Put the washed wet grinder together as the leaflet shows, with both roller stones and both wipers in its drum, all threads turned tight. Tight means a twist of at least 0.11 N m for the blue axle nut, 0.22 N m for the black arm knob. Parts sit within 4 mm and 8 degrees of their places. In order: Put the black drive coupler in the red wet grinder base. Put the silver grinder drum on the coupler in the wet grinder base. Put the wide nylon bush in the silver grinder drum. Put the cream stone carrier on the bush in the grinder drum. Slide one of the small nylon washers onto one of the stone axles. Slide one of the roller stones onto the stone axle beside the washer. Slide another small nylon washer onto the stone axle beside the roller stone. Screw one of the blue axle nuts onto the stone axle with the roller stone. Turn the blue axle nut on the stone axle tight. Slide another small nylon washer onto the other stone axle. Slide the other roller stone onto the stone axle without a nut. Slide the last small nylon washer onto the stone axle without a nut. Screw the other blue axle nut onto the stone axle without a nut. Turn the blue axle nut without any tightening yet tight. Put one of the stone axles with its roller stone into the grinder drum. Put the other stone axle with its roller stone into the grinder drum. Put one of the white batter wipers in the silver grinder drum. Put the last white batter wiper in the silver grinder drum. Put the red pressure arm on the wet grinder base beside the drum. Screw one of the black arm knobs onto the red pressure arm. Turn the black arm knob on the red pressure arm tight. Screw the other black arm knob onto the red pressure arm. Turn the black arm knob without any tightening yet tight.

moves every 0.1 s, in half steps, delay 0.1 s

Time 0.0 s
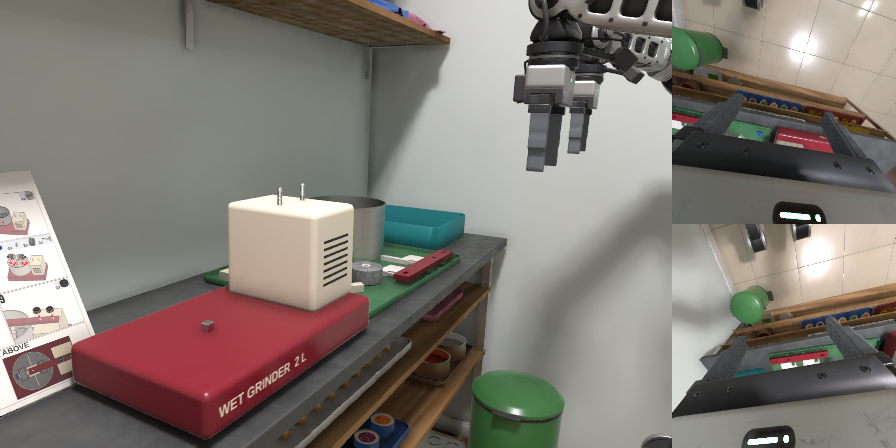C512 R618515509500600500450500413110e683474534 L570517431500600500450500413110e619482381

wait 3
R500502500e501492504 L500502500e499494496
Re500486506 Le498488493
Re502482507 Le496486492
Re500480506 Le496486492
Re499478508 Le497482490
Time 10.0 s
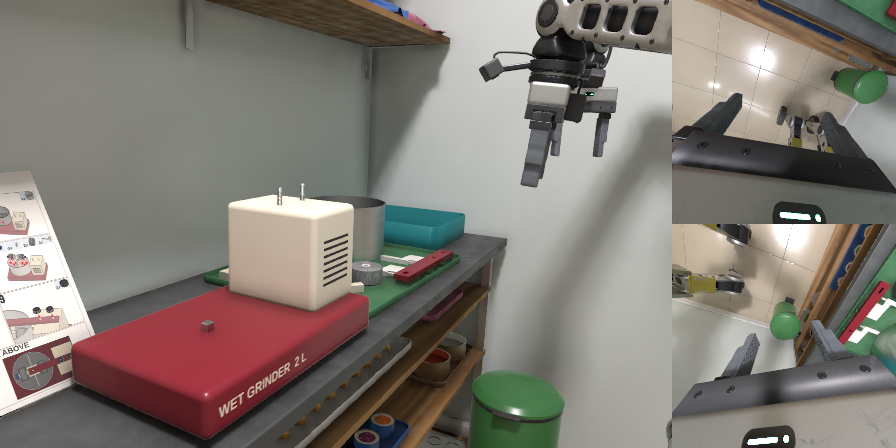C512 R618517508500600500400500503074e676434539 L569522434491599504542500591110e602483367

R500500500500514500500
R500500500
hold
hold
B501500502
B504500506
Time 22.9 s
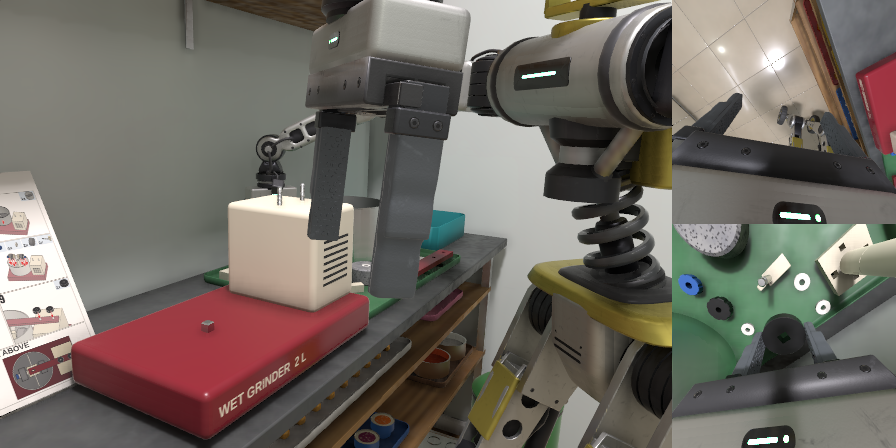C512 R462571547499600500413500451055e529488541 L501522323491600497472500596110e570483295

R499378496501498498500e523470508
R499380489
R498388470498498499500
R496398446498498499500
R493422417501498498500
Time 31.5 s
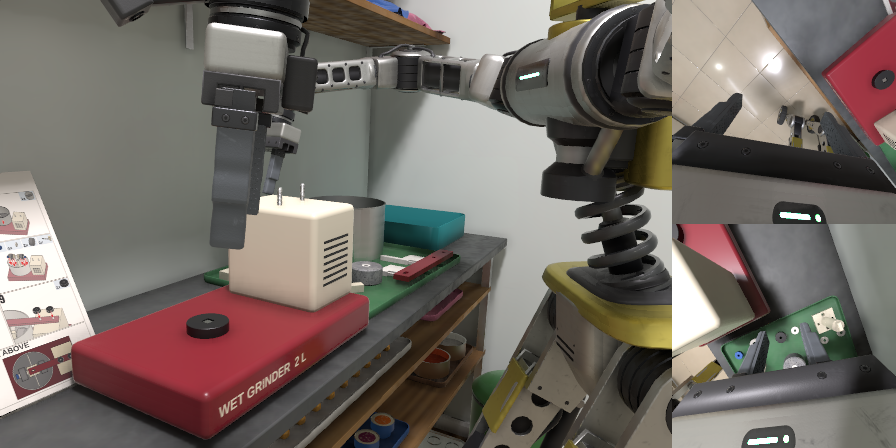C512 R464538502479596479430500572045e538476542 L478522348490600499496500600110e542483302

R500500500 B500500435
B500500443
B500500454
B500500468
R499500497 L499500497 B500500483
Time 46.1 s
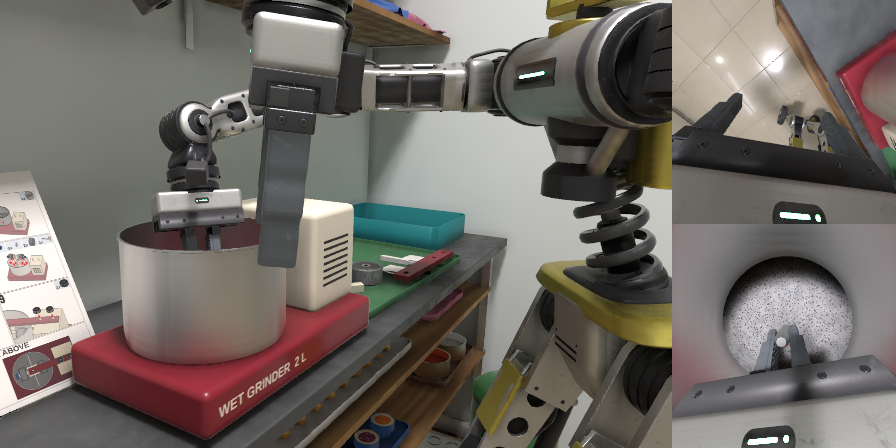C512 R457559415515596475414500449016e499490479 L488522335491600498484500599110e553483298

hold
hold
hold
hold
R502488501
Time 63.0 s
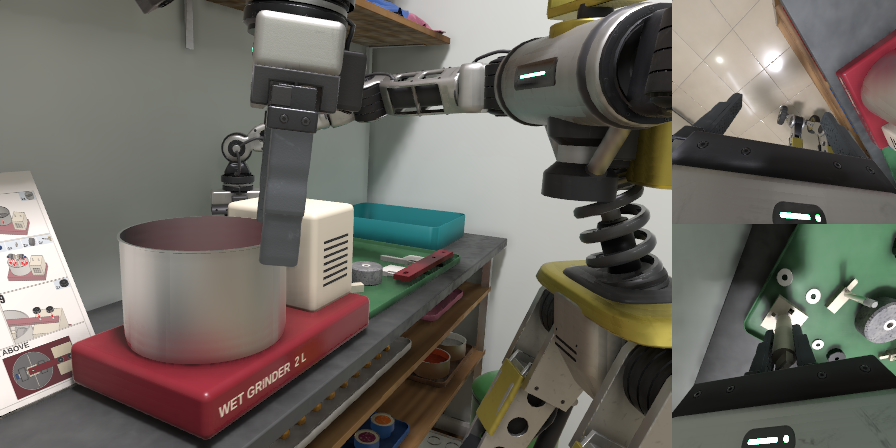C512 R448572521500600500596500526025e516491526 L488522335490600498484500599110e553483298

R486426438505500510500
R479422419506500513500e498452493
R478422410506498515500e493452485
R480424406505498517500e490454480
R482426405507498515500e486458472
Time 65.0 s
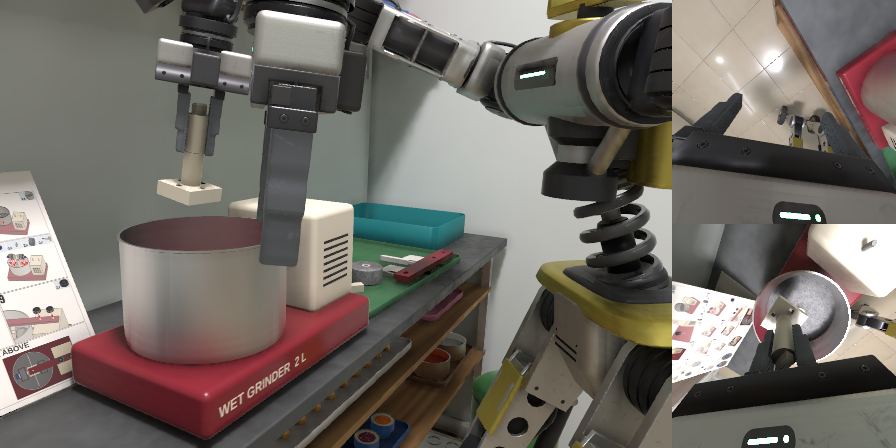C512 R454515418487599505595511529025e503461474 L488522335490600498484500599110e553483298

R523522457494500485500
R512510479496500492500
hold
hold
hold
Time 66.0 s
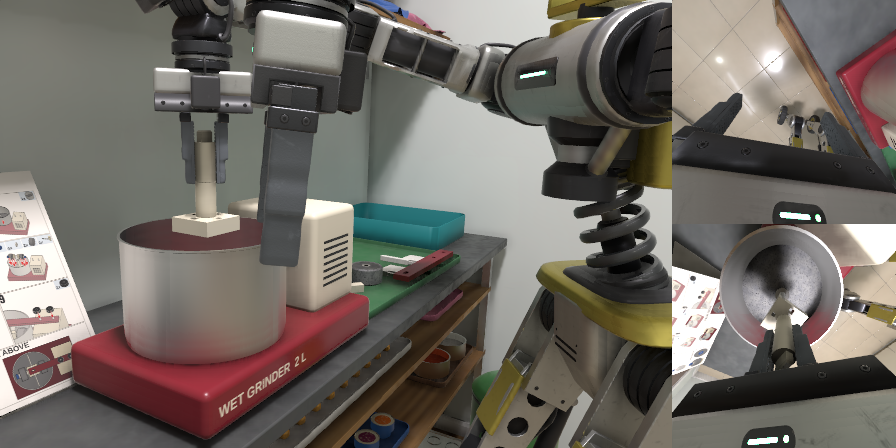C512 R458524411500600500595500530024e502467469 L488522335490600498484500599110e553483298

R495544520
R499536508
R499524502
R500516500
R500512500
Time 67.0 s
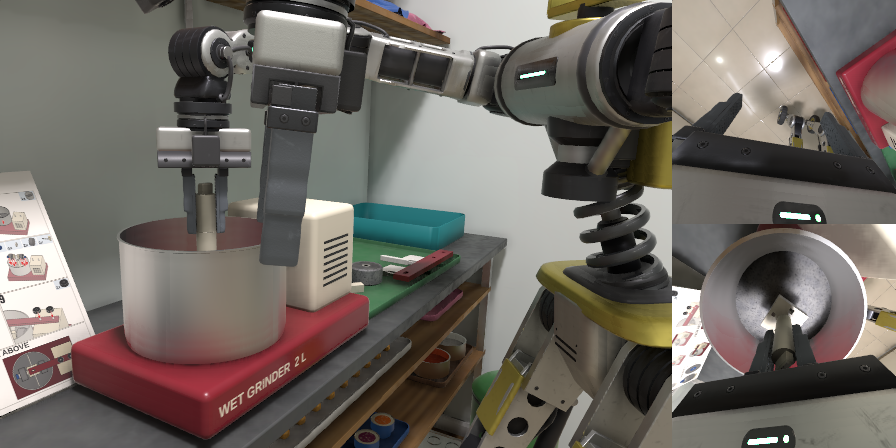C512 R458540415500600500596500529025e500475473 L488522335490600498484500599110e553483298

R500538500
R500532500
R500518500
hold
hold
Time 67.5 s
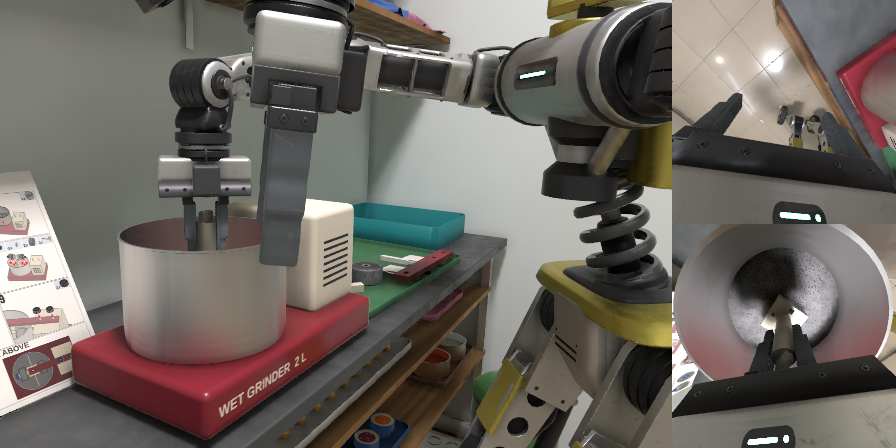C512 R457548415500600500596500529025e499479473 L488522335490600498484500599110e553483298

R500502500500500500514
hold
hold
hold
R500494500
R500476500
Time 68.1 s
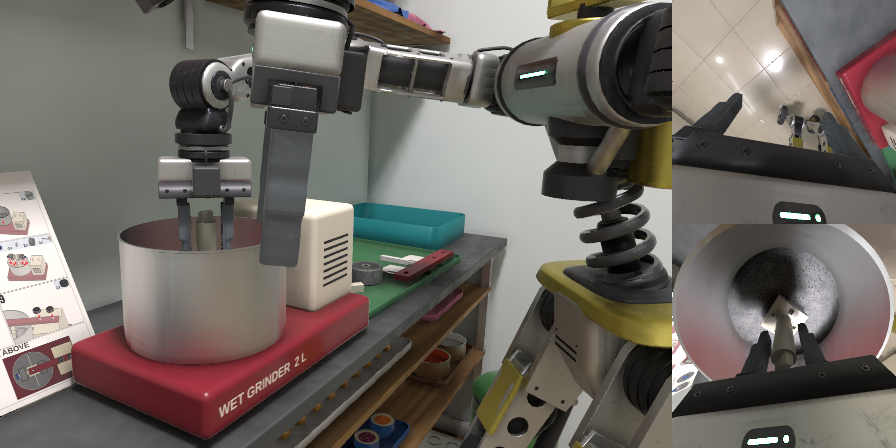C512 R457548415500600500596500529039e499480472 L488522335490600498484500599110e553483298

R500454500
R500430500
R499418502500498500500
R497430520500494500500
R494454542501486498500
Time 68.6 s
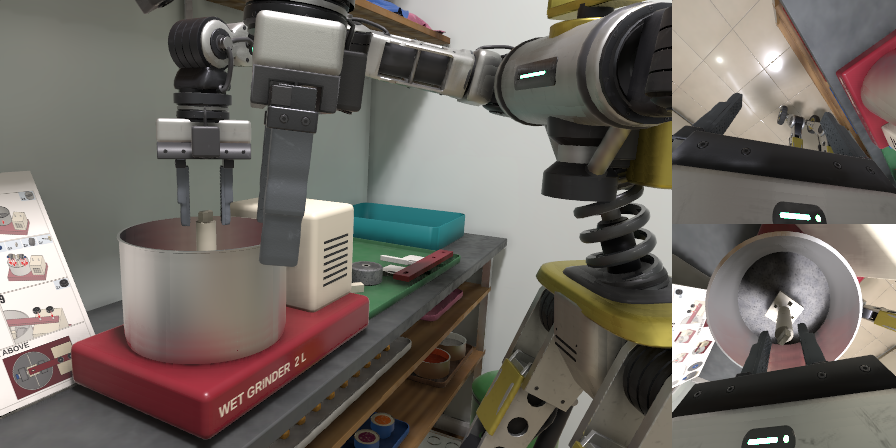C512 R457534415500600500596500529039e500473473 L488522335490600498484500599110e553483298

R485478573501476498500
R479492598500468500504
R477500615500464500500
R478500617500464500500
R480502618500462500500
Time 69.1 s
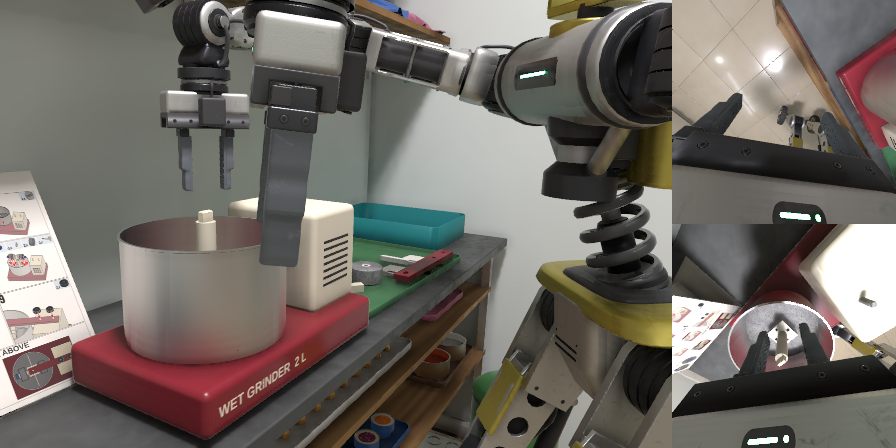C512 R453528436500600500586500551043e501470490 L488522335490600498484500599110e553483298

R480506618502462501500
R484514619502460501500
R491524618500460500500e526510566
R499536614501458498500
R507544608500458500500
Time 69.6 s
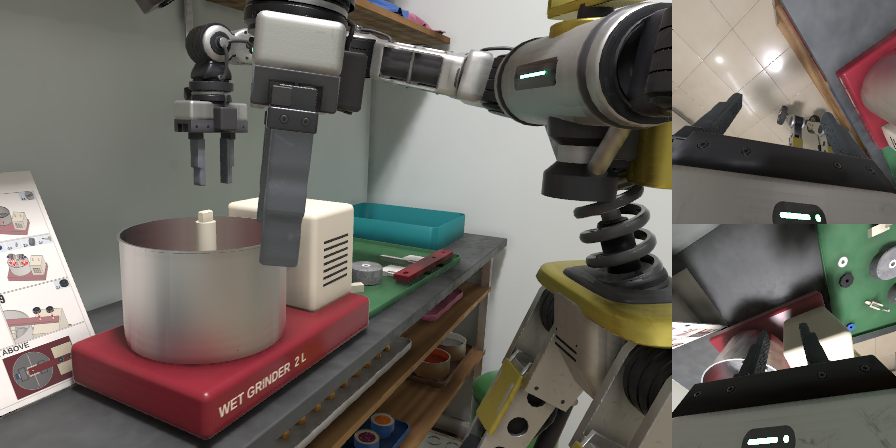C512 R448531469500600500562500578043e507472510 L488522335490600498484500599110e553483298

R515558603500460500500
R521566598500460500500
R523572593502460501500
R526576589502460501500
R529578588500460500500
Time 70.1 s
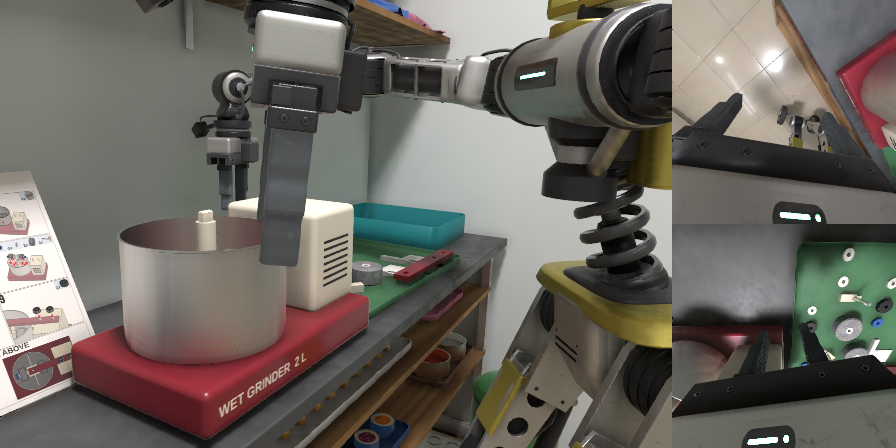C512 R452547496500600500528500596043e517480527 L488522335490600498484500599110e553483298

R529576588500462500500
R529576588500462500500
R529574588500462500500
R527570581500464500500
R522562571500468500500
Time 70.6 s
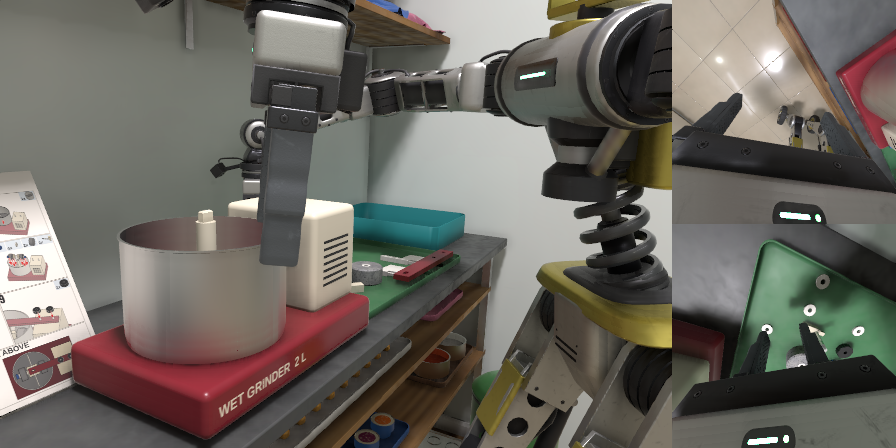C512 R460568521500600500492500600043e526489536 L488522335490600498484500599110e553483298

R515550550500478500500
R507536528502488501500
R503520510
Re499494497
R500500500
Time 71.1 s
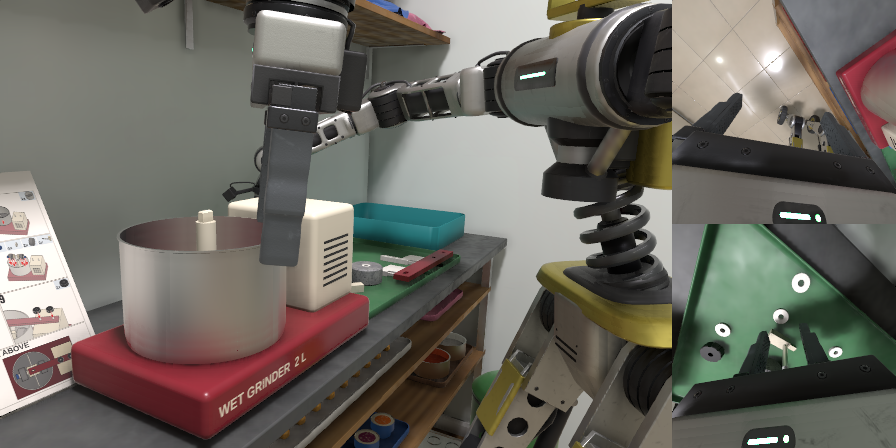C512 R463580532500600501474500597043e528494538 L488522335490600498484500599110e553483298

hold
R498504499
R491514497
R483528494497500501500
R485536495
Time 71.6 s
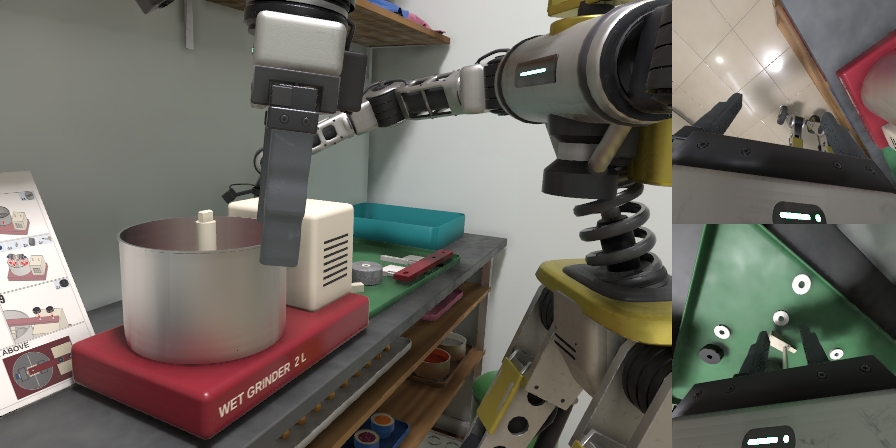C512 R463581532500600501475499597043e527494537 L488522335490600498484500599110e553482298

R491532497
R496518499
R498506499
hold
R500500500500500500460
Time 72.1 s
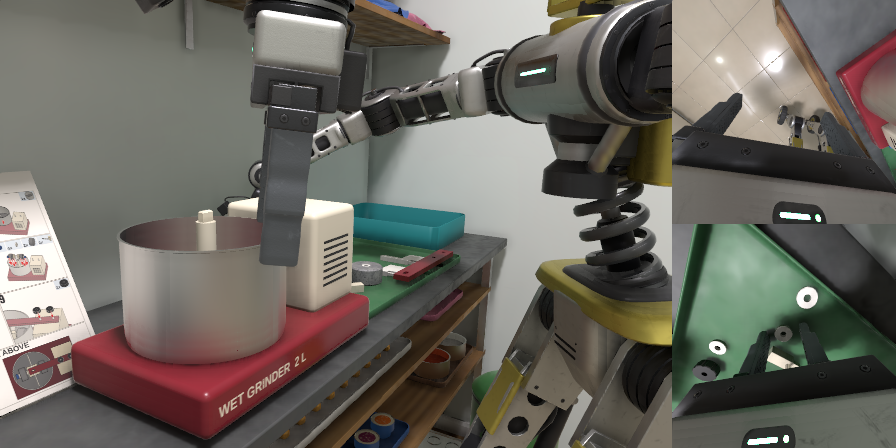C512 R460588531500600500475500597043e524498533 L488522335490600498484500599110e553482298

R500500500500500500460
R500500500500500500472
hold
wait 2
R500478500
R502454501500498500500
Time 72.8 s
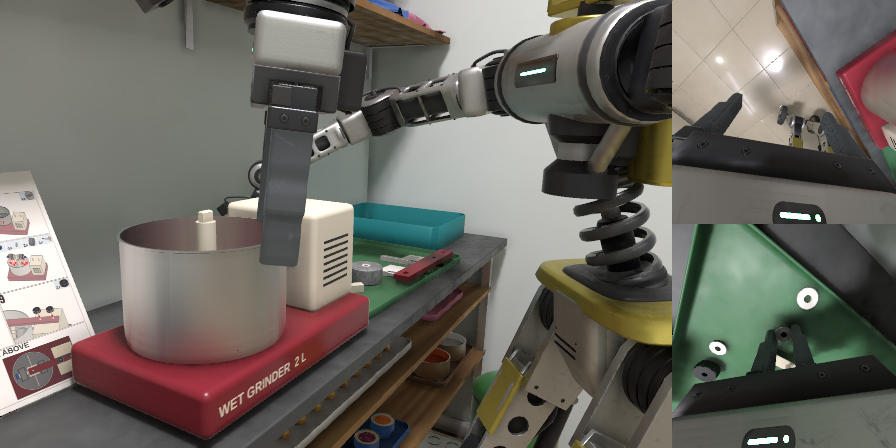C512 R460588531500600500475500597021e524498533 L488522335490600498484500599110e553482298

R508426503500492500500
R516408503500486500500
R525410507500482500500
R535426508501478498500
R550456513499476497500
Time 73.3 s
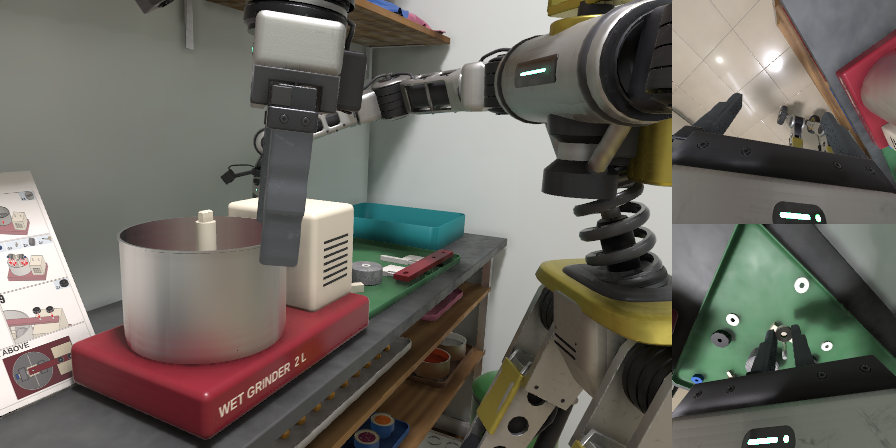C512 R463568532499600500466500594021e531489540 L488522335490600498484500599110e553482298

R559484514498478499500
R547504512500484500500
R525512507500490500500
R510512501
hold
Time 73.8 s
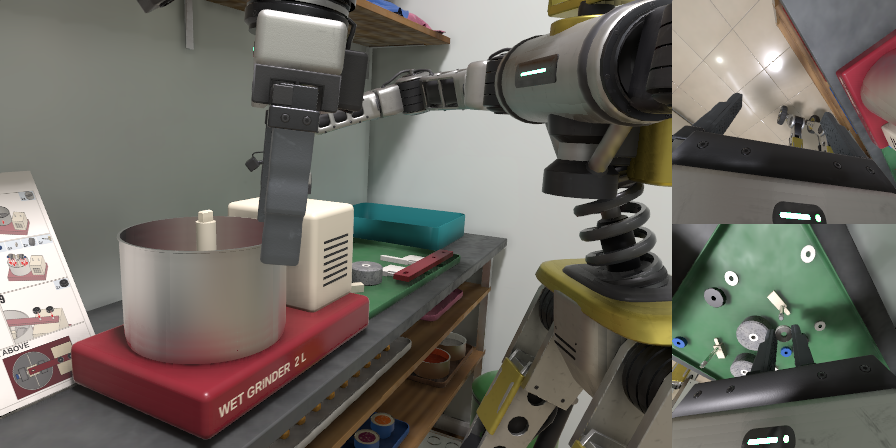C512 R475564535499600500450500587021e543487547 L488522335490600498484500599110e553482298

hold
hold
R493506495
R486512493
R484512492
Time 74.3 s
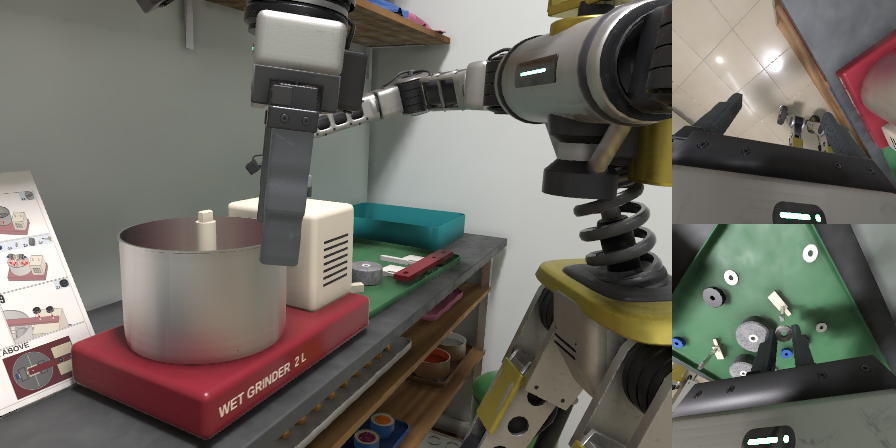C512 R474565534500600499450500586021e543488547 L488522335490600498484500599110e553482298

R486510491
R493512495500500500500
R498514499
R500516500
R500518500
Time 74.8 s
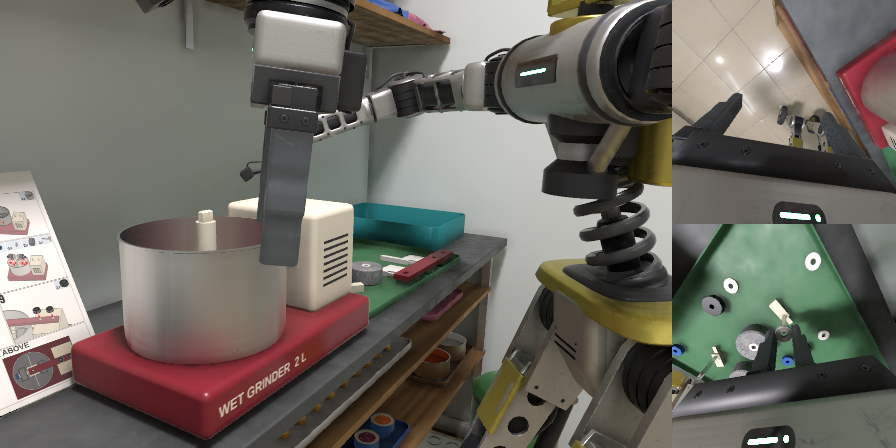C512 R472569533500600499450501586021e539489545 L488522335490600498484500599110e553482298

R500526500
R500536500
R500544500
R500546500e482508492
R500542500e486506491
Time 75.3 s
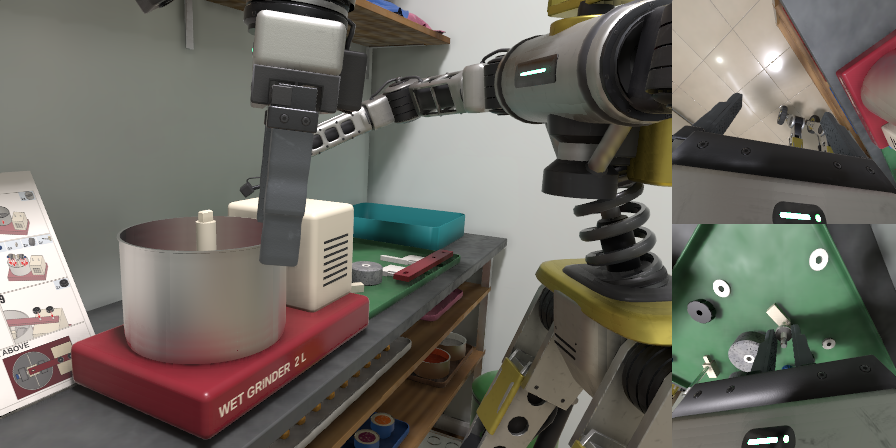C512 R472578533500600499450501586021e537492544 L488522335490600498484500599110e553482298

R497532501
R500520500
hold
hold
hold
R500500500500500500514
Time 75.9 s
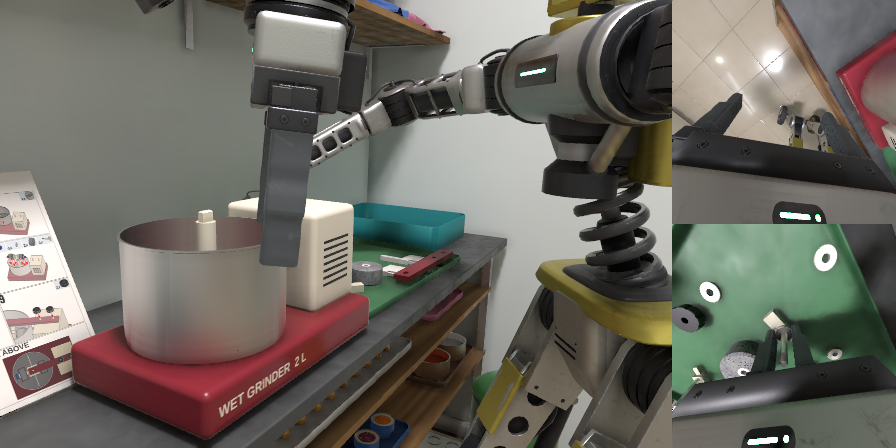C512 R472584533500600499450500586021e534493542 L488522335490600498484500599110e553482298

hold
hold
hold
R500496500
R500476500
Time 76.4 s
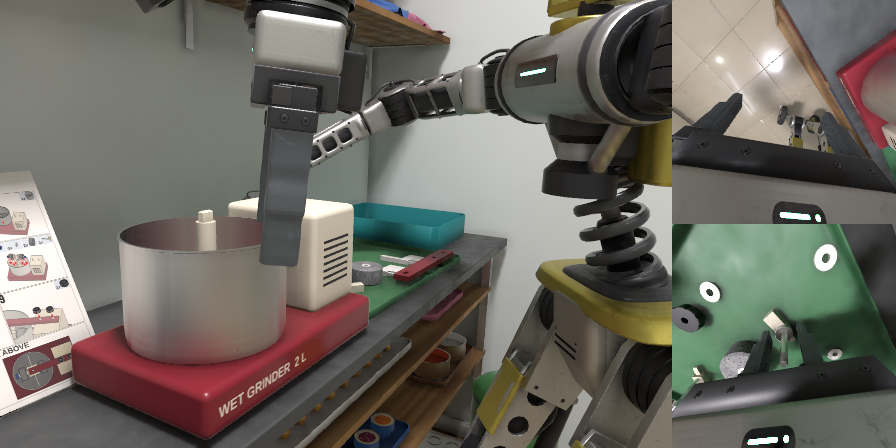C512 R472584533500600499450500586035e534493542 L488522335490600498484500599110e553482298

R500450500
R502428501
R507422498501498498500
R526442492501492498500
R550474484500484500500
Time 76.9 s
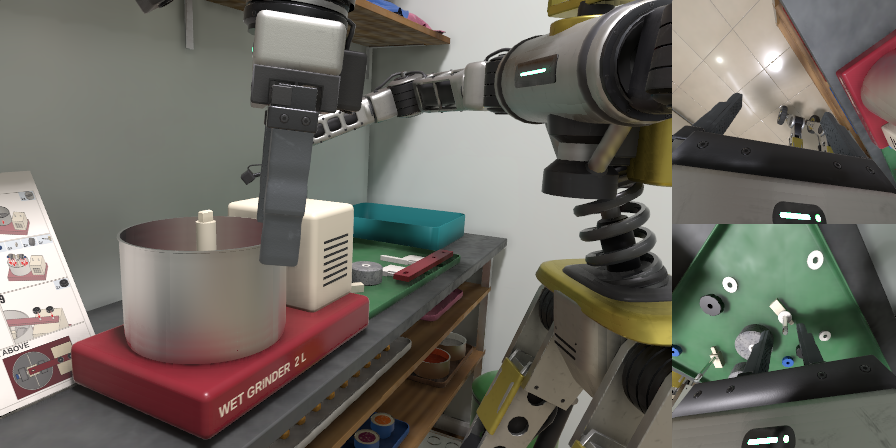C512 R473568533500600500449500586035e539489545 L488522335490600498484500599110e553482298

R572506474500476500500
R580526471500470500540
R568532475501474498540
R546526484500482500540
R522516493498492499514
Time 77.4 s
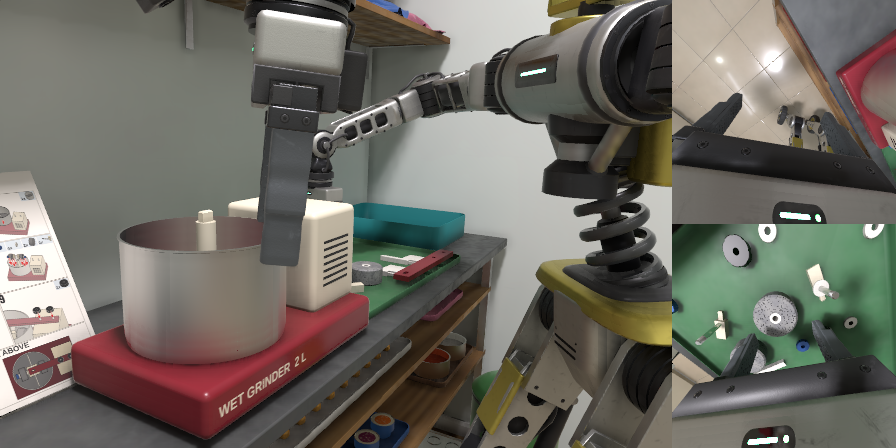C512 R491571526500600500431500572087e552488550 L488522335490600498484500599110e553482298

R507506498
hold
hold
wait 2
R493512491
R486526485502498501500
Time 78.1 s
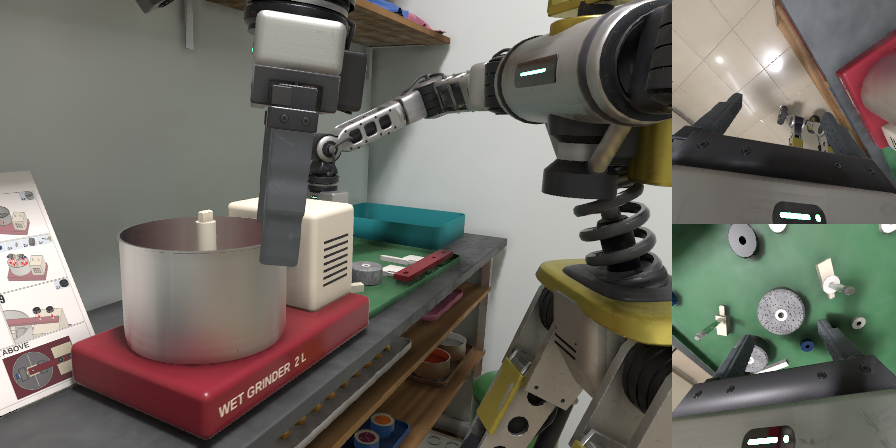C512 R493573526500600500430500571090e554489551 L488522335490600498484500599110e553482298

R486542485
R491550490500500500500
R495544496
R498532499
R500516500
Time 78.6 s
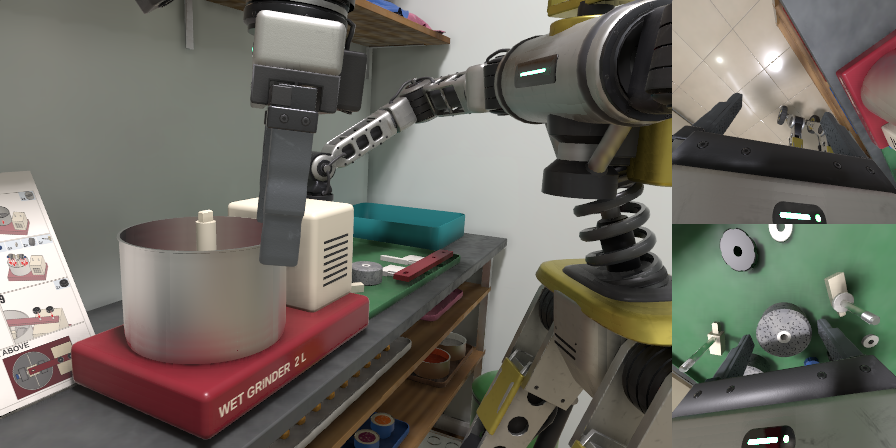C512 R490583523500600500429500571090e547491548 L488522335490600498484500599110e553482298

hold
hold
R500500500500500500460
R500500500500500500460
R500500500500500500460
R500500500500500500490
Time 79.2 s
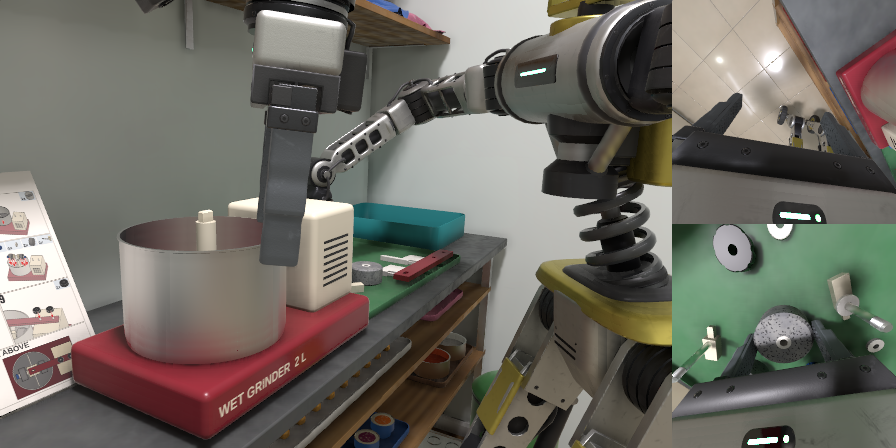C512 R490585523500600500429500571070e546492548 L488522335490600498484500599110e553482298

R500500500500500500490
R500500500500500500490
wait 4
R500482500
R499460502
R492432512500504500500
R483414524500510500500
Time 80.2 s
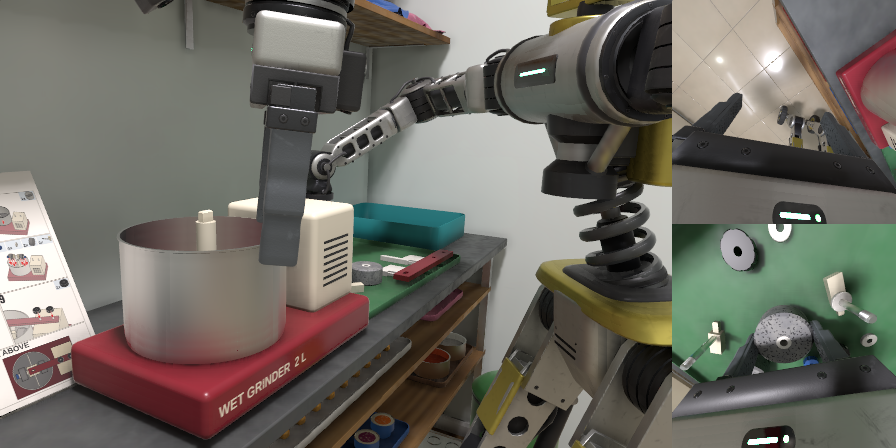C512 R490580524500600500430500571071e548491549 L488522335490600498484500599110e553483298

R475410536500512500500
R471418547500514500500
R470444551500514500500
R470472551500514500500
R477496536
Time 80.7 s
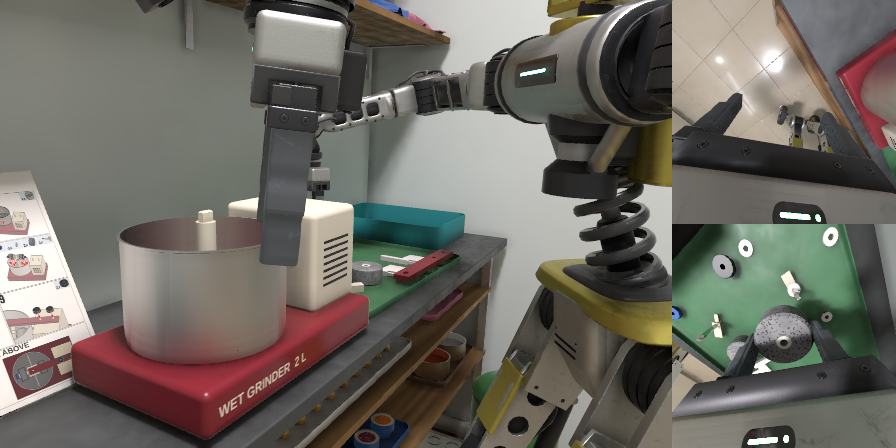C512 R483560535500600500439501579071e551488550 L488522335490600498484500599110e553482298

R487508519502504501500
R495508507e492494497 Le502500501
hold
hold
R500498500
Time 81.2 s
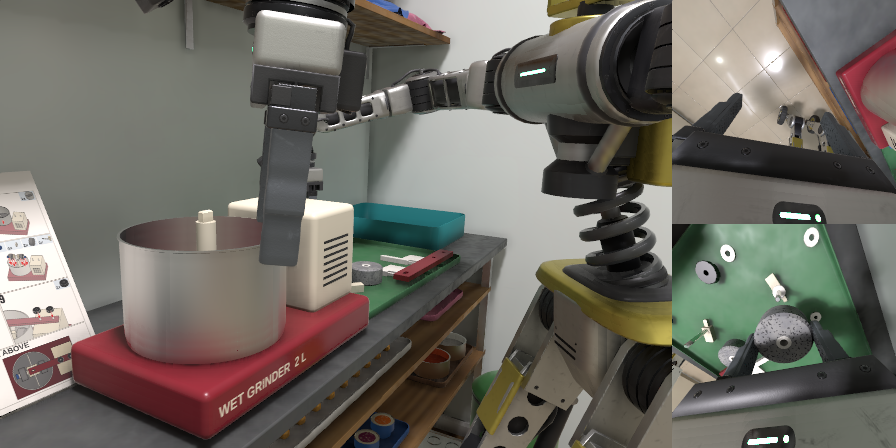C512 R480562539500600500441500581071e549487549 L488522335490600498484500599110e553482298

R496498499
R483502488
R468508476
R463508472
R467508478
R481508487
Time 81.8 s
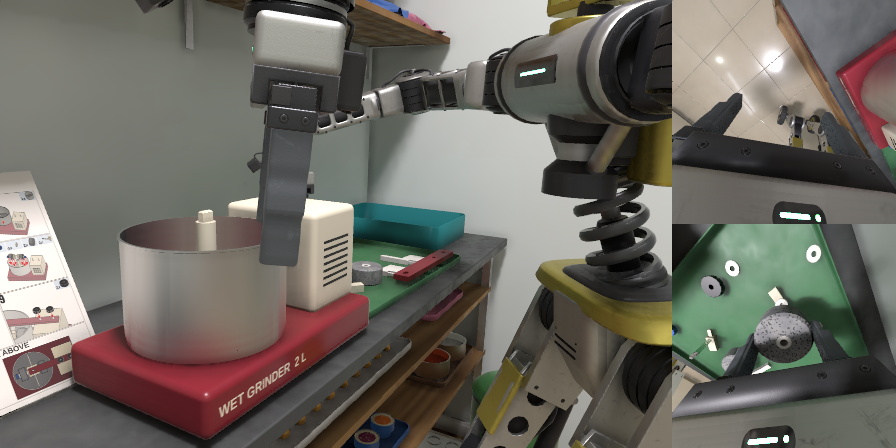C512 R474563535500600500441500581071e542487546 L488522335490600498484500599110e553482298

R493510495
R500512500
R502514501
R500522500
R500530500
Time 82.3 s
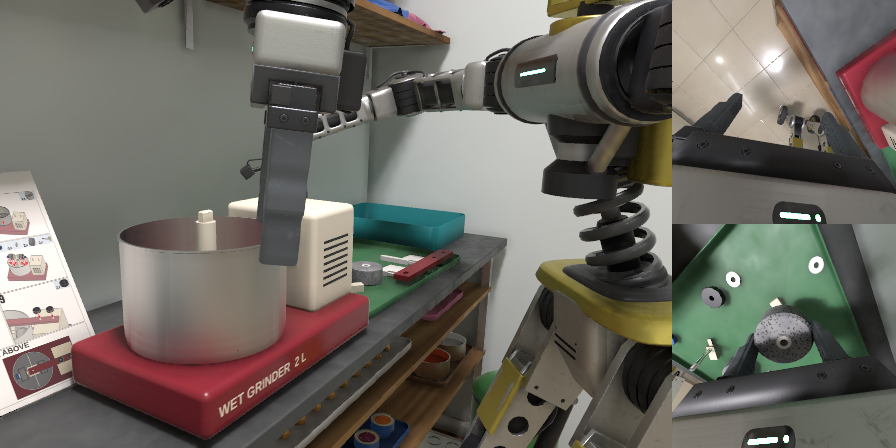C512 R472567533500600500441500581071e539488545 L488522335490600498484500599110e553482298

R502536501
R500538500
R501536498
R500530500
R500516500
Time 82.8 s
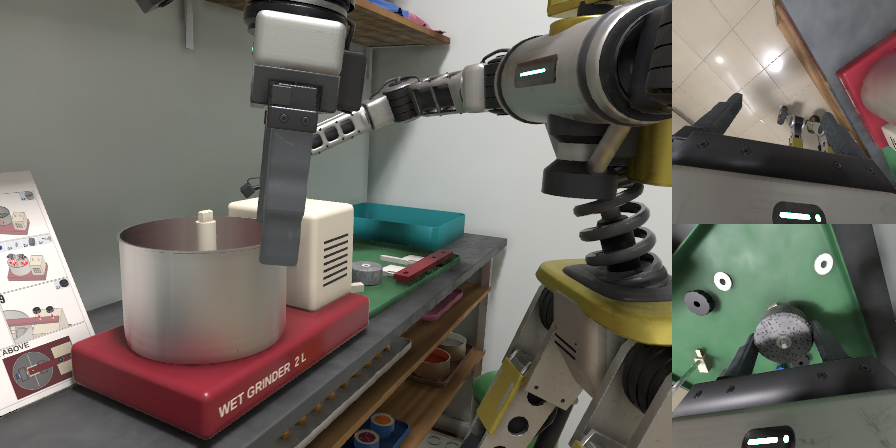C512 R472577533500600500441500581071e536492543 L488522335490600498484500599110e553482298

hold
hold
R500500500500500500514
hold
hold
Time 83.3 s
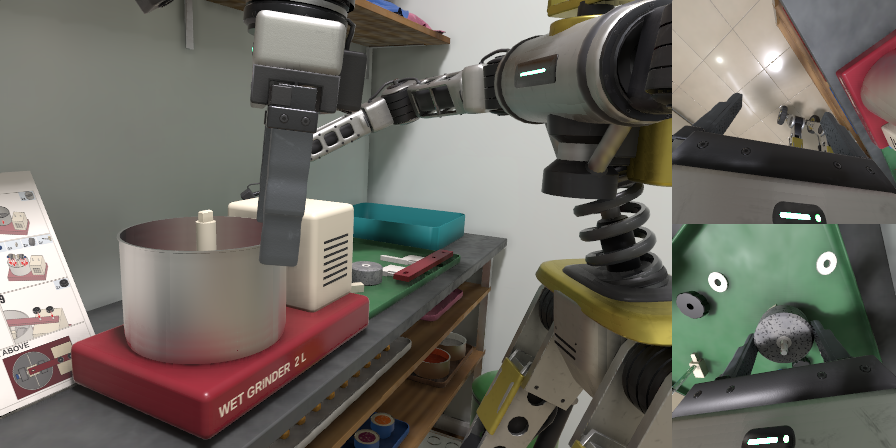C512 R472580533500600500441500581085e536492543 L488522335490600498484500599110e553482298

hold
R500498500
R500478500e505484504
R500456500
R496446501500488500500
R490450503501474503500
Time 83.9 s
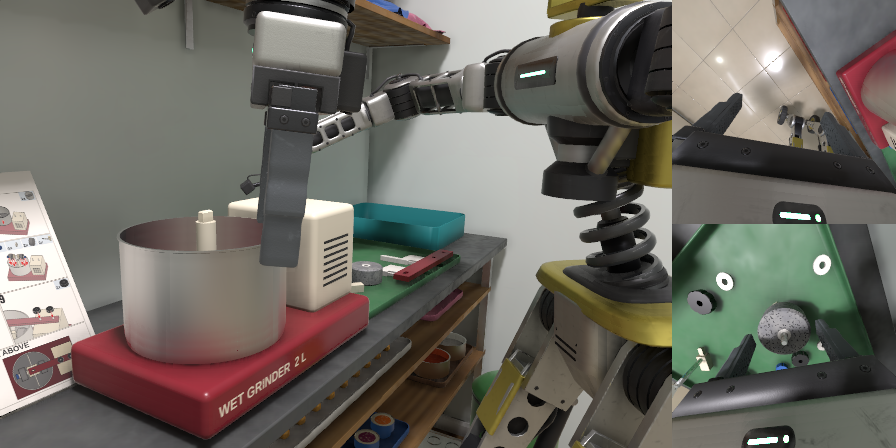C512 R472573533500600501440500580085e537490544 L488522335490600498484500599110e553483298

R481462506503456503500
R472472507505442504460
R466480507507434505460
R463486508509432505475
R463492510509430503500
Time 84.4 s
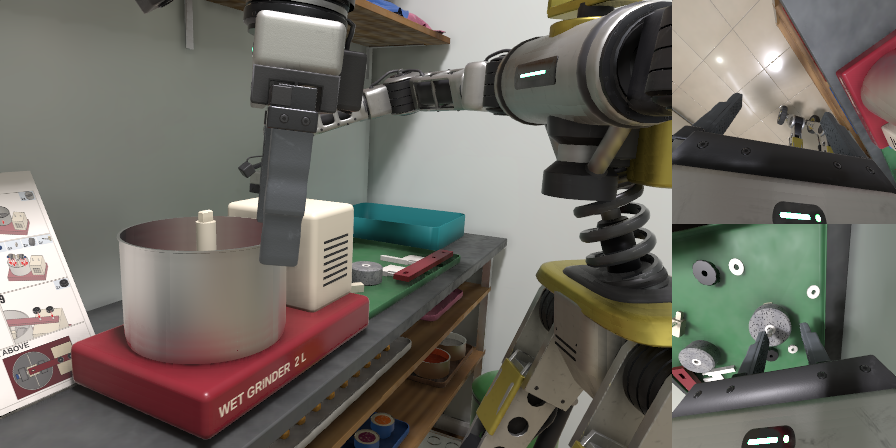C512 R465565535495600504410494542043e536488543 L488522335490600498484500599110e553483298

R461498510511430504500
R461508510511430504500
R463514508512430502500e476500483
R466520507512430502500
R468524508514430503500
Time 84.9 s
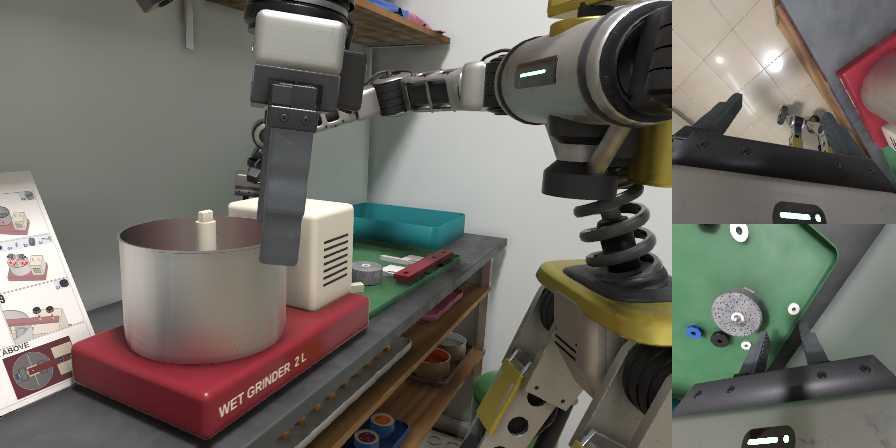C512 R455566537488599508403490477042e530489539 L488522335490600498484500599110e553483298

R472532507515432501500
R474536508515432501500
R477540507515436501500
R480540504515444501500
R487532502510458501500
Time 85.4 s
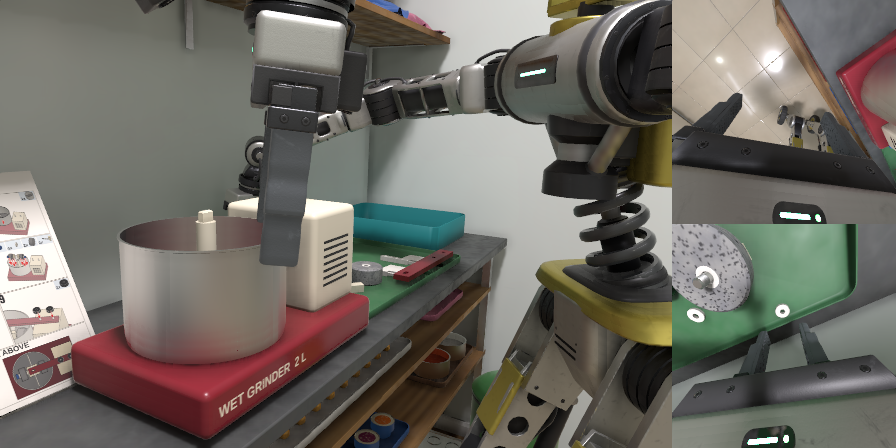C512 R448576539481598512435497424042e525493535 L488522335490600498484500599110e553483298

R491522501506470500500
hold
R498502499502496501500
R500500500
hold
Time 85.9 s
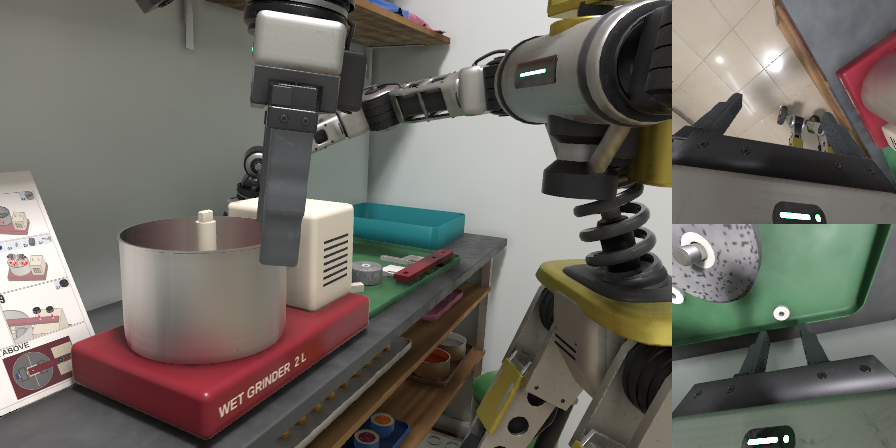C512 R446580539479597512450500413042e523496533 L488522335490600498484500599110e553483298

hold
hold
R508516494
R514530490
R513536492
R508532494
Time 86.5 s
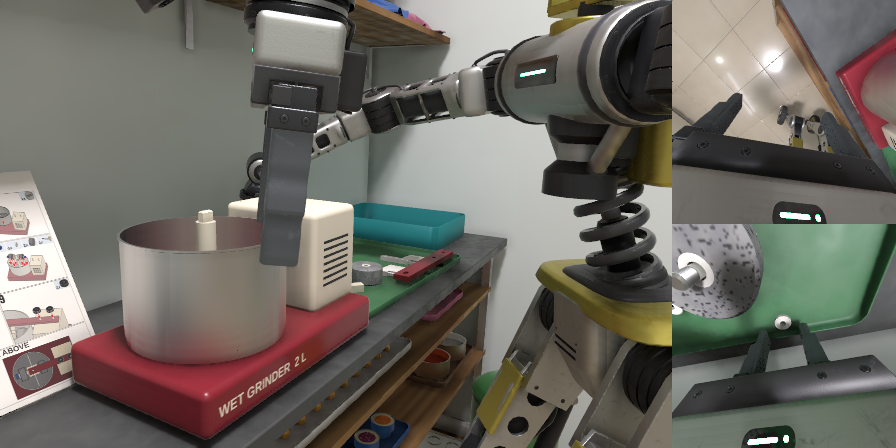C512 R448584538479597513450500413042e524497533 L488522335490600498484500599110e553483298

R503520497
hold
hold
R500498500500500500460
R500500500500500500460
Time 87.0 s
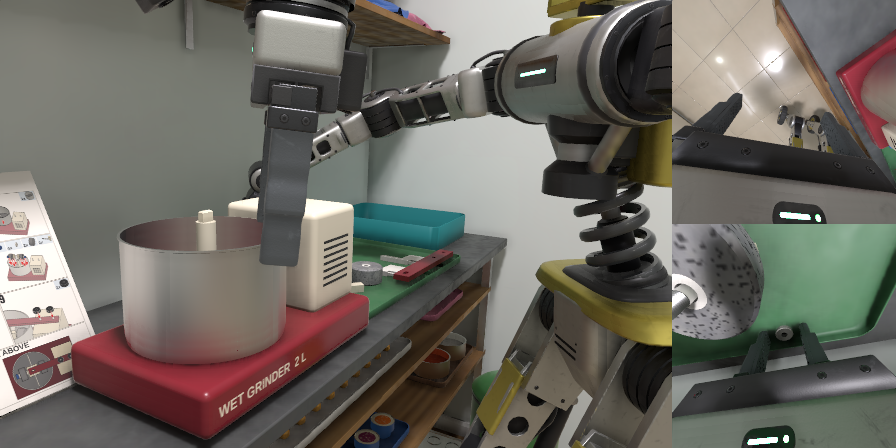C512 R449587538479597513450500413042e523499533 L488522335490600498484500599110e553483298

R500500500500500500460
hold
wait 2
R500478500
R499454496500498500500
R502438477500492500500
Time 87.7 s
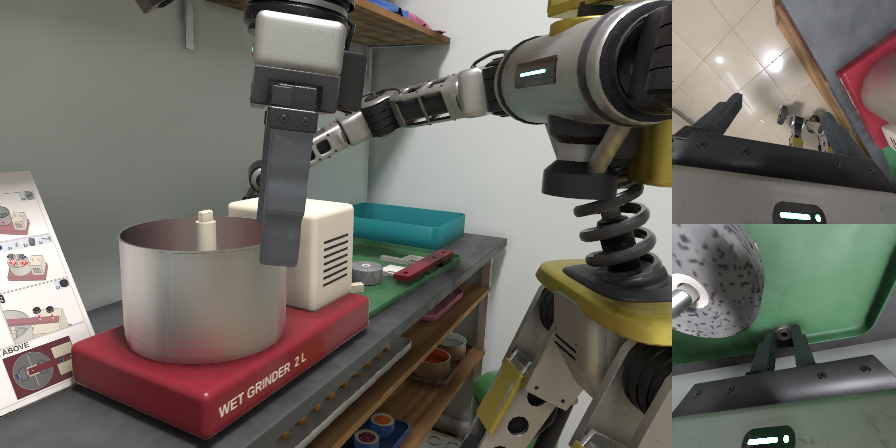C512 R449586537479597513450500413023e524498533 L488522335490600498484500599110e553483298

R504434453500486500500
R505432425500478500500e509460511
R506436409498472499500
R508442410499472497500
R507450420501474498500
